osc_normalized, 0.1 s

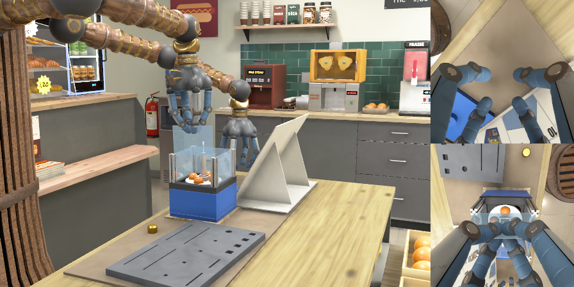R 625 -116 292, 6 -2 -100, -48 87 -5, 3, tips 0 -10 179, 11 0 178, -1 12 179, -12 1 179. L 721 331 87, 0 0 -100, 27 96 -1, 54, tips 0 36 179, 37 0 179, 0 -37 179, -36 0 179. Base. Camera 890 -1460 493, -14 97 -18, 99 14 -1

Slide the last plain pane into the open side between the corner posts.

[-0.004, 0.004, 0.002, 0.000, 0.000, 0.000, 1.00, 0.000, 0.000, 0.000, 0.000, 0.000, 0.000, 0.000, 0.000, 0.000, 0.000, 0.000, 0.000, 0.000, 0.000, 0.000, 0.000, 0.000, 0.000, 0.45, 0.000, 0.000, 0.000, 0.000, 0.000, 0.000, 0.000, 0.000, 0.000, 0.000, 0.000, 0.000, 0.000, 0.000, 0.000]
